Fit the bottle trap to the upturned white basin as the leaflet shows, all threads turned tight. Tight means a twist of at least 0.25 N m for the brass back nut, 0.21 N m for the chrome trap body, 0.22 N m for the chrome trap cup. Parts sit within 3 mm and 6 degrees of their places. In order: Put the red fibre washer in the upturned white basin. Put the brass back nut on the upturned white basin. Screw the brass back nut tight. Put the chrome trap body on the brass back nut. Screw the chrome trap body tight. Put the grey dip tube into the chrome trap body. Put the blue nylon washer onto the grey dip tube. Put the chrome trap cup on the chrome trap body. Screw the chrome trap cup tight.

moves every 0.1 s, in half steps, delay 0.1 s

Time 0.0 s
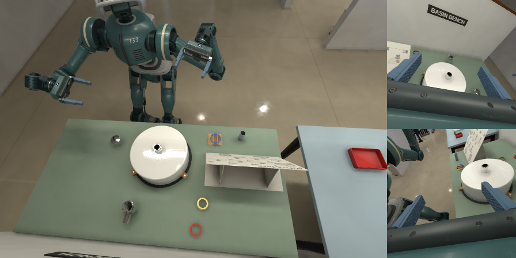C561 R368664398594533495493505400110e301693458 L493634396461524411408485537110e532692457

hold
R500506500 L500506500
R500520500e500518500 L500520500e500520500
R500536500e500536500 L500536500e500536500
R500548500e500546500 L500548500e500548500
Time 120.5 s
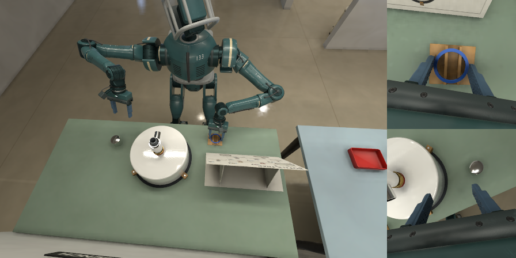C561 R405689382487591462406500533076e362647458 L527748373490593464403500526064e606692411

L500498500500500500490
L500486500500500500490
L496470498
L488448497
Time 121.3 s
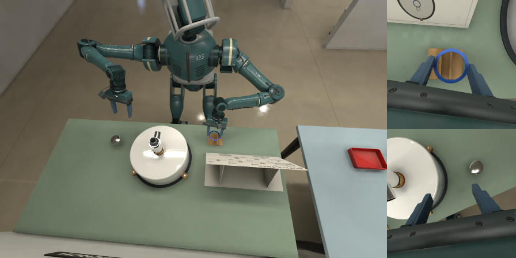C561 R405688382487591462406500533076e362647458 L523733372490593464404500528063e602688406

L439408480502510501500
L439408480500510500500
L441408481500510500500e439454454
L441404481499510502500e437446460
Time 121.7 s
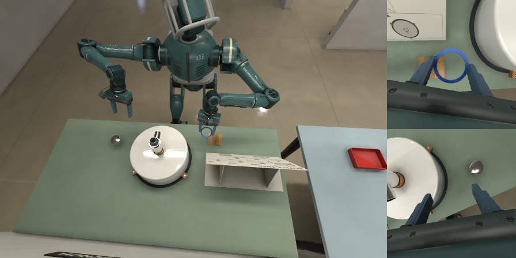C561 R405689382487591462406500533076e362647457 L511714368487593465406500535063e590682395

L441406481499510502500e439448465
L440410478499510502500e435446470
Re500502500 L439416480500510500500e439436476
L435424479499512502500e440432483
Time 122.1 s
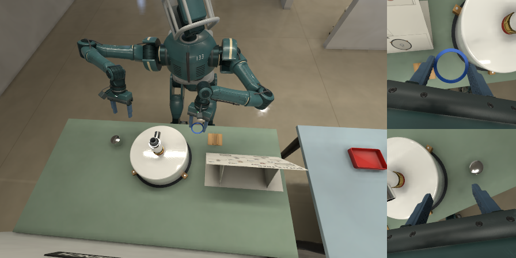C561 R405689382487591462406500533076e362647457 L498695364485593466409500542063e577671387

L430438476499512502500e434444487
L424456474499514502500
L418470473497514501500
L412488471497516501500
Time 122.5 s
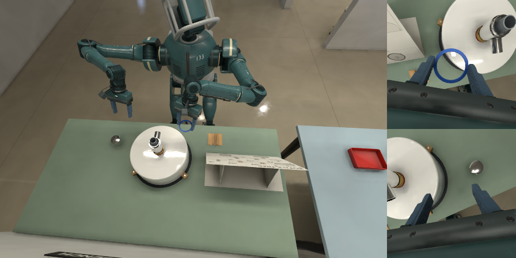C561 R405689382487591462406500533076e362648457 L484681359481593468413500550063e564659384

L406502470497516501500
L401514466498516499500
L399522467497516501500
L409524469497516501500
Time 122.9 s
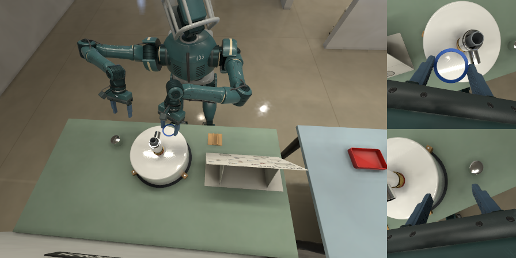C561 R405688382487591462406500533076e362648457 L464681353478593470420500559063e546656383

L424522474497514501500
L445516481499510502500
L466510488499506502500
L485506494
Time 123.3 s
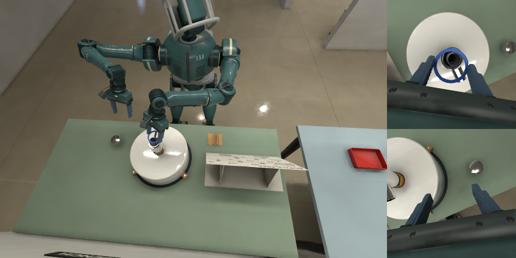C561 R405689382487591462406500533076e362648457 L448685348475593472426500567063e530657385

hold
hold
L500500500
L500502500
L498518499
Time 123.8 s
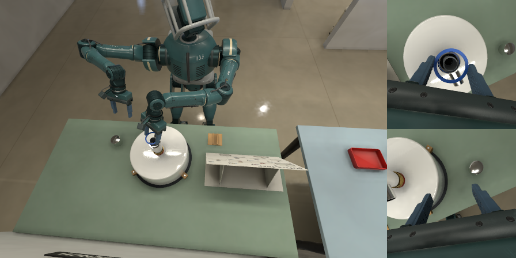C561 R405689382487591462406500533076e362648457 L446685347474593472427500568063e529657386

L499536497
L499544497
L500540500
L501532503
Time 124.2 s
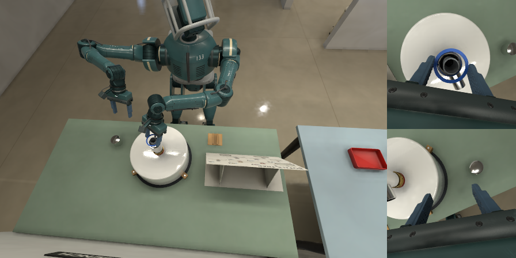C561 R405689382487591462406500533076e362648457 L446691347474593472426500568063e529660385

L502522501
L502514501
L502510501
L500510500
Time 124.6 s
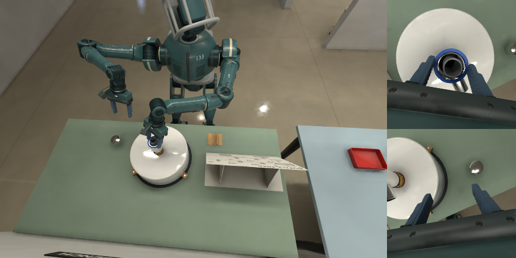C561 R405689382487591462406500533076e362648457 L446696347474593472426500568063e530663384

L500512500
L500508500
hold
hold
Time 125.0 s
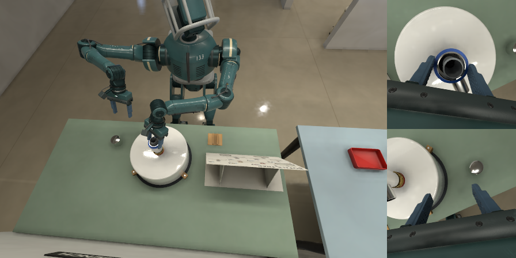C561 R405689382487591462406500533076e362648457 L446698347474593472426500568063e531664384

L500502500501500498520
hold
hold
hold
hold
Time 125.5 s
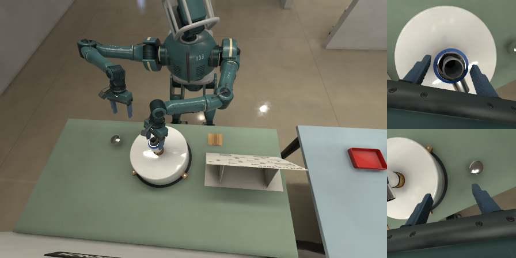C561 R405689382487591462406500533076e362648457 L446698347475593473426500568081e530664384

hold
R494506499503502499506 L500494500
R484518497505504498500 L500482500
R466540492511506494500 L500460500
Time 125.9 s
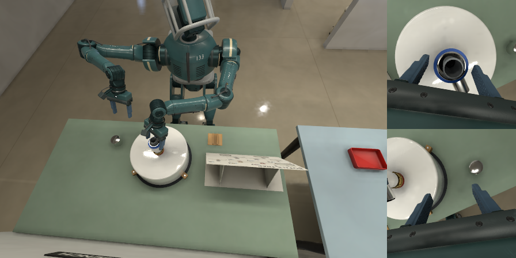C561 R405689382487592463406500534081e362648457 L446698347475593473426500568083e530664384

R449562487517510492500 L502438501
R435578485520514489500 L518434503499496502500
R430584485523516488500e496532489 L549446508499490502500
R429586482524516489500e497530481 L578460510500482500500
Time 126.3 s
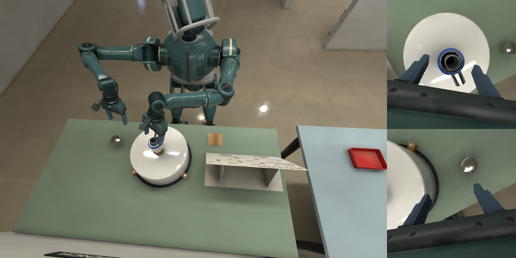C561 R393703379490596475409501541082e361652457 L449686348475593472425500566083e530658385

R429584482524516489500e501516477 L594472514500478500500
R433580484522514490500e504512471 L603478518500478500500
R441570485519512491500e505516469 L605480519502478501500
R455554489515510491500 L606480517503476499500
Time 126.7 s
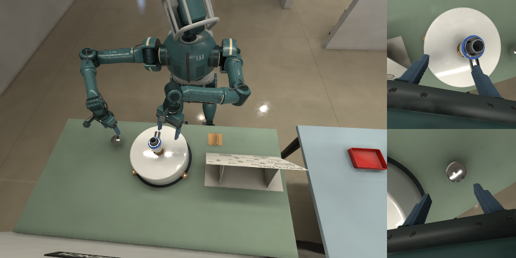C561 R379720376497600493414501551082e361657452 L468680351479592467416500555083e547656383

R468538493509508495500 L606482517501476498500
R485518495505504498500 L605482519500478500500
R494506498 L607484520500478500500e591486522
L608488518501476498500e590482528
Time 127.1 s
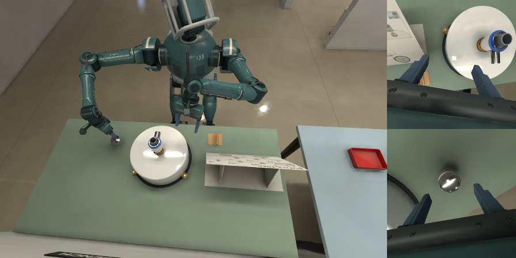C561 R373727374500600500416500555082e362659447 L490676355484592464408500540083e565656384

L608492518501476498500e588488534
L606500517502476501500e590484543
L608504518502476501500
L607506520500476500500
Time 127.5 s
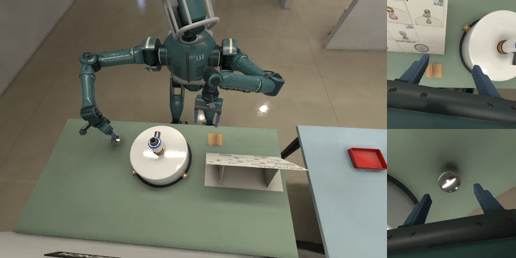C561 R373727374500600500416500555082e362659447 L512675358491592461403500524083e584652392

L607512520501478498500
L606516517501478498500
L608518518500476500500
L607516520500476500500
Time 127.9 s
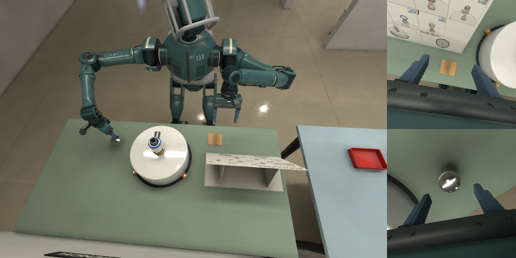C561 R373727374500600500416500555082e362659447 L535677362497592460400500507083e601655403

L607516520500476500500
L599516517500478500500
L588514514500482500500
L567510511501486498500
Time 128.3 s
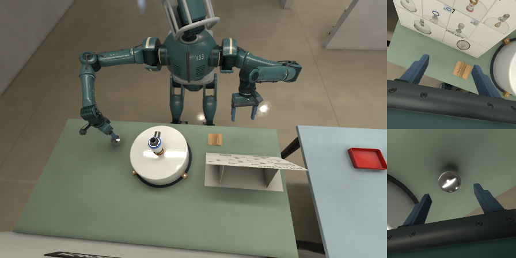C561 R373727374500600500416500555082e362659447 L556681366503591459400499491083e615660418

L544506508501490498500
L524504504
hold
L502500501500498500500
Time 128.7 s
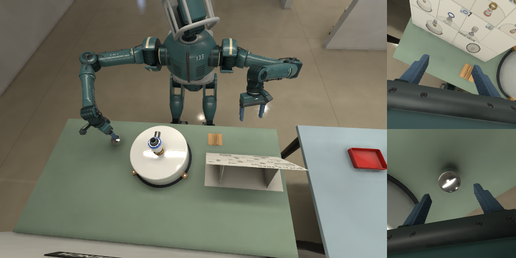C561 R373727374500600500416500555082e362659447 L564682367506591460401500485083e620662426

hold
hold
hold
R503516499
R504534500
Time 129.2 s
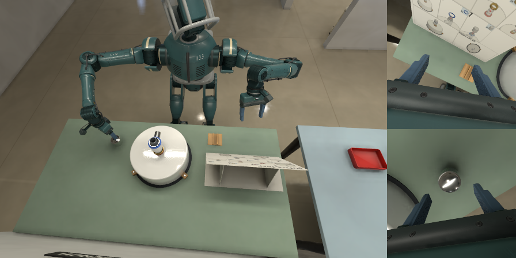C561 R373727374500600500416500555082e362659447 L564682368506591460401500484083e620662426

R504552500
R507560499
R505558498
R503548499
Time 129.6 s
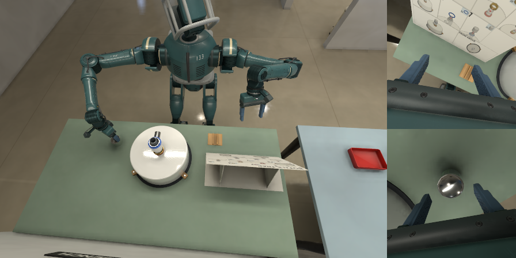C561 R375736374500600500416500555082e362661445 L564682368506591460401500484083e620662426

R500540500
R500534500
R500524500e500518496
R500516500e499510502
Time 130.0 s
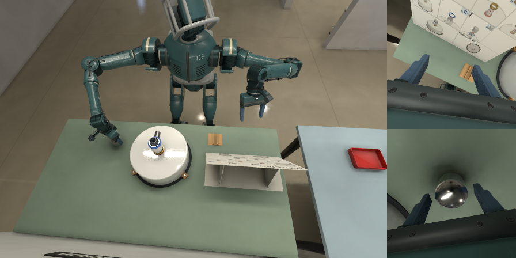C561 R375745374500600500416500555082e363663443 L564682368506591460401500484083e620662426

Re499504502
hold
hold
R500500500
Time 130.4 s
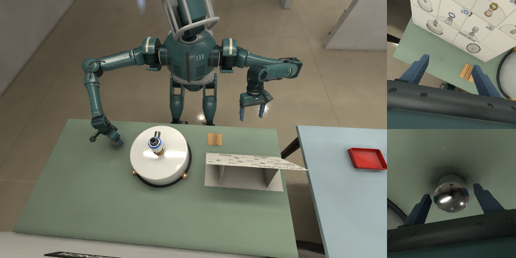C561 R375747374500600500416500555082e363665443 L564682368506591460401500484083e620662426

R500500500500500500460
R500500500500500500460
R500500500500500500460
R500500500500500500460
R500500500500500500460
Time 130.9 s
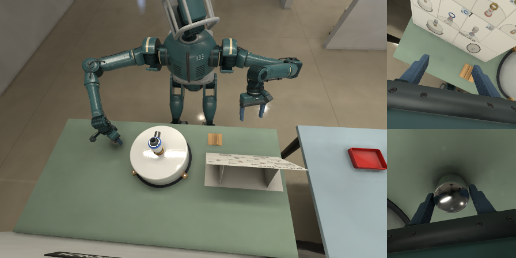C561 R375747374500600500416500555061e363665443 L564682368506591460401500484083e620662426

R500500500500500500490
R500498500500500500490
R500486500500500500490
R501470498
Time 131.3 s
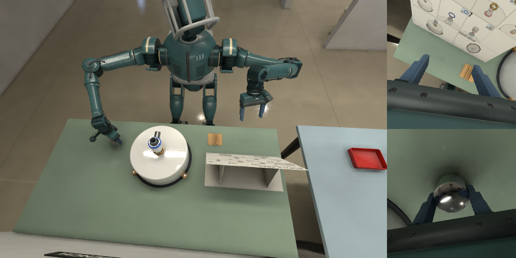C561 R375747374500600500416500555058e363665443 L564682368506591460401500484083e620662426

R511446496500496500500
R522428494500494500500
R537412490500490500500
R547406488500486500500
